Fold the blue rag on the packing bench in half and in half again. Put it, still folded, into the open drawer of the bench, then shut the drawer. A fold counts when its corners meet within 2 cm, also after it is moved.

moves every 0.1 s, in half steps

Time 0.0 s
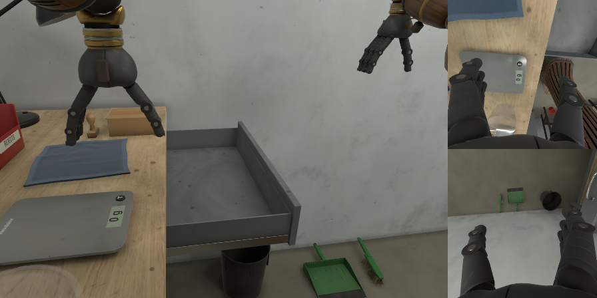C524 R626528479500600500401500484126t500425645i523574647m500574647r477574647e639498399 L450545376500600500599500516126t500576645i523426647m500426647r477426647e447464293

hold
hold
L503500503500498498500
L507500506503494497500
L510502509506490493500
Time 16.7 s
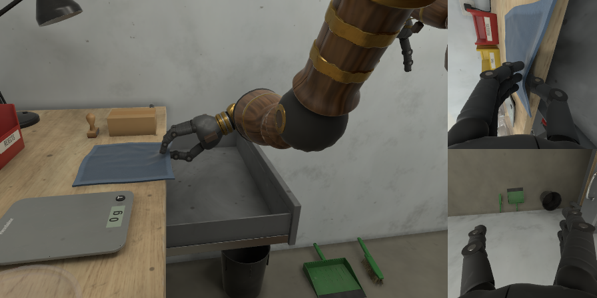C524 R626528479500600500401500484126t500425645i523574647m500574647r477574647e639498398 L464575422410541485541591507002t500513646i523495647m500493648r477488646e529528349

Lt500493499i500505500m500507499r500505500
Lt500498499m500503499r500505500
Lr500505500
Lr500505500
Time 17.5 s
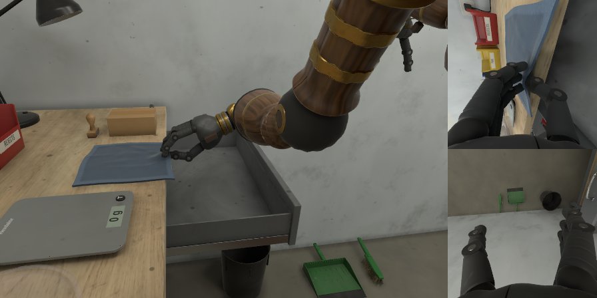C524 R626528479500600500401500484126t500425645i523574647m500574647r477574647e639498398 L464575422410541485541591507002t500513646i523500647m500493648r477498647e529528349

L497492497501500494500t500486494i500506497m500510496r500503497
L488480497504500482500
L481472495505500470500
L475474492506500466500
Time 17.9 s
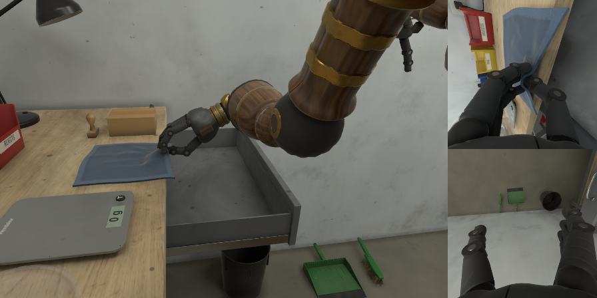C524 R626529479500600500401500484126t500425645i523574647m500574647r477574647e639498398 L462572421416552486551585509001t500511645i523505644m500492648r477501644e526529346

L471480491506500464500
L467484492506500464500
L463486493504500464500
L461488491504500464500r500500501
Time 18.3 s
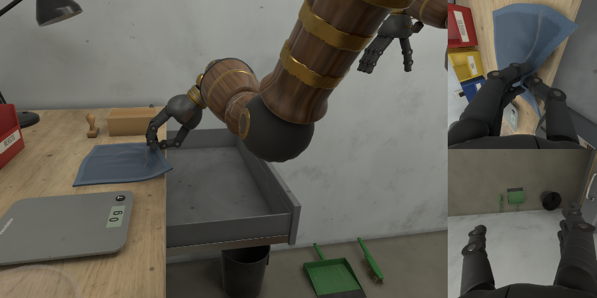C524 R626528479500600500401500484126t500425645i523574647m500574647r477574647e639498398 L455569420432573489572568512001t500510645i523506644m500492648r477501644e514528342

L459490490506500464500
L457494490506498464500
L455496489506500464500
L453500489506500464500
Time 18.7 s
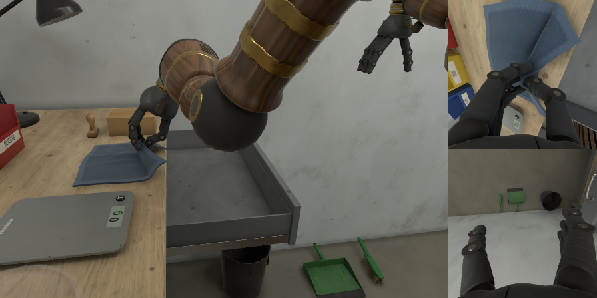C524 R626528479500600500401500484126t500425645i523574647m500574647r477574647e639498398 L447568418454588492587547514001t500510645i523506644m500492648r477501645e498523340

L453502489506500464500
L451502491506500464500
L447504490506500464500
L441512488506500466500
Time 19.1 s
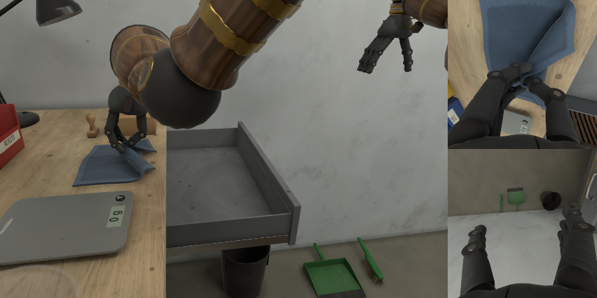C524 R626528479500600500401500484126t500425645i523574647m500574647r477574647e639498398 L436569415478598496596522516001t500510645i523506644m500492648r477501645e483515339

L449514490506500475500
L475506494
L495500497500500498500
hold
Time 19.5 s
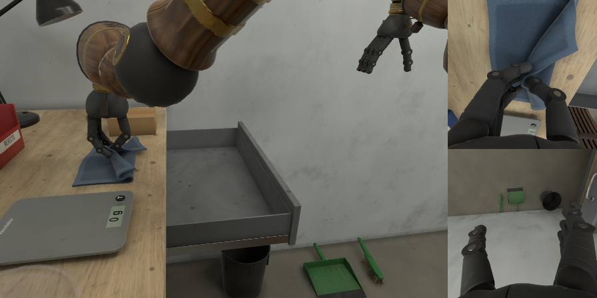C524 R626528479500600500401500484126t500425645i523574647m500574647r477574647e639498398 L429571414490599498598510516001t500510645i523506644m500492648r477501645e478509341

hold
hold
hold
L498500500
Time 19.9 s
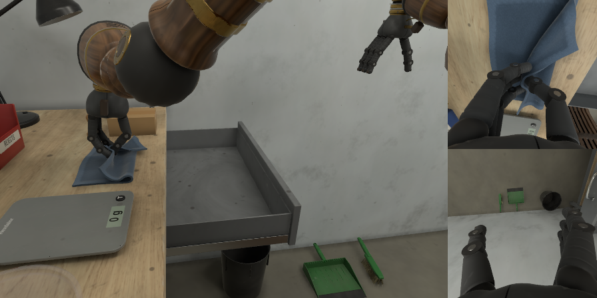C524 R626528479500600500401500484126t500425645i523574647m500574647r477574647e639498398 L430571414490599498598511516001t500510645i523506644m500492648r477501645e478509341

L488502499
L474504496
L468504495
L468506495
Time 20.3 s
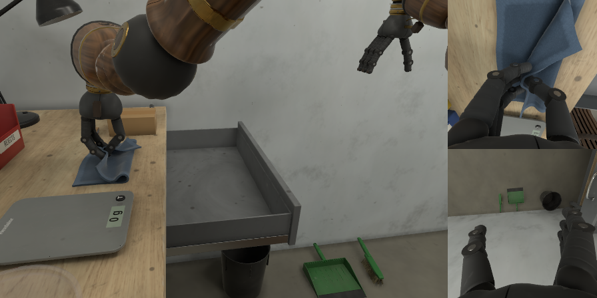C524 R626528479500600500401500484126t500425645i523574647m500574647r477574647e639498398 L425572413490599498598511516001t500510645i523506644m500492648r477501645e477507342

L468506495
L471504493
L482502496500500500500
hold
